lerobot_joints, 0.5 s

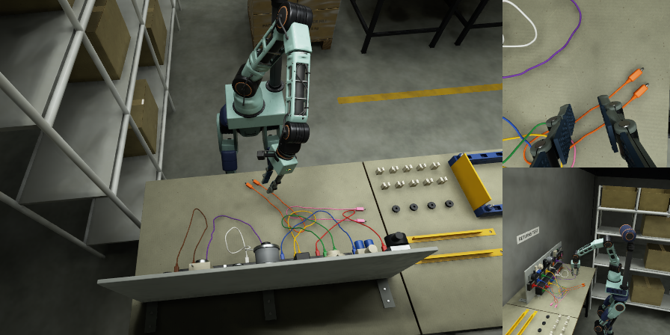R joints -66 27 -59 116 6 47 77, 455 41 166, 10 -30 -95, -95 -32 0, 34. Torso joints 376. Base. Camera 993 -42 1164, -53 2 -85, 9 100 -3
{"j1.pos": -66.3, "j2.pos": 26.5, "j3.pos": -59.4, "j4.pos": 115.7, "j5.pos": 6.2, "j6.pos": 47.4, "j7.pos": 77.4, "grip.pos": 25, "t1.pos": 376.1, "forward.pos": 0.0, "left.pos": 0.0, "turn_left.pos": 0.0}

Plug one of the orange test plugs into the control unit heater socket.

{"j1.pos": -66.8, "j2.pos": 44.9, "j3.pos": -65.1, "j4.pos": 111.6, "j5.pos": 13.9, "j6.pos": 60.7, "j7.pos": 104.7, "grip.pos": 25, "t1.pos": 376.0, "forward.pos": 0.0, "left.pos": 0.0, "turn_left.pos": 0.0}
